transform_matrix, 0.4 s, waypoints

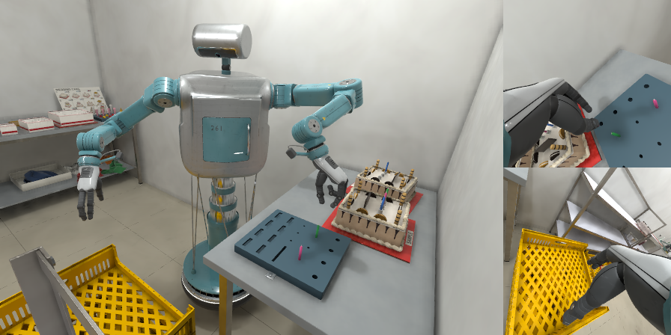R 325 -465 34, 0 0 -100, 100 0 0, 96, tips 15 -12 123, 21 106 124, 4 106 125. L 556 257 144, -1 0 -100, -73 -68 1, 8, tips 15 -31 125, 15 -63 125, 6 -44 74. Base. Camera 1135 -107 506, -90 20 -38, 19 98 5
right matrix: 0.000 1.000 -0.001 0.325 1.000 0.000 -0.002 -0.465 -0.002 -0.001 -1.000 0.034; gripper: 0.096; thumb: 0.015 -0.012 0.123; index: 0.021 0.106 0.124; middle: 0.004 0.106 0.125
left matrix: 0.679 -0.734 -0.009 0.556 -0.734 -0.679 0.000 0.257 -0.006 0.007 -1.000 0.144; gripper: 0.008; thumb: 0.015 -0.031 0.125; index: 0.015 -0.063 0.125; middle: 0.006 -0.044 0.074
base: 0.000 0.000 0.000

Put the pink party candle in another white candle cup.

right matrix: 0.000 1.000 0.000 0.325 1.000 0.000 -0.001 -0.465 -0.001 0.000 -1.000 0.034
left matrix: 0.688 -0.726 0.003 0.618 -0.726 -0.688 0.001 0.171 0.001 -0.003 -1.000 0.094; middle: 0.006 -0.044 0.075
